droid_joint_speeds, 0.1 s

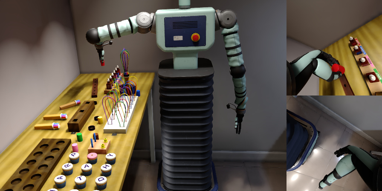R joints -11 13 0 45 34 -51 17, 55 -335 555, -67 24 -70, 64 -27 -71, 81, tips 13 -10 103, 18 89 104, 3 90 105. L joints -36 75 24 104 87 -67 42, 272 583 994, -19 -8 -98, -90 -37 21, 19, tips 13 -24 104, 20 -56 106, 5 -56 105. Torso joints 370. Base. Camera -1852 30 1588, 92 12 -37, 10 -99 -6

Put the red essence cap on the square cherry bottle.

[-0.02, 0.00, 0.00, 0.04, 0.00, -0.02, 0.01, 0.00, 0.000, 0.000, 0.000, 0.000, 0.000, 0.000, 0.000, 0.000, 0.000, 1.24, 0.26, -1.16, 0.01, -0.42, -0.50, 1.80, 0.94, 0.000, 0.000, 0.000, 0.000, 0.000, 0.000, 0.000, 0.000, 0.000, -0.003, 0.000, 0.000, 0.00]
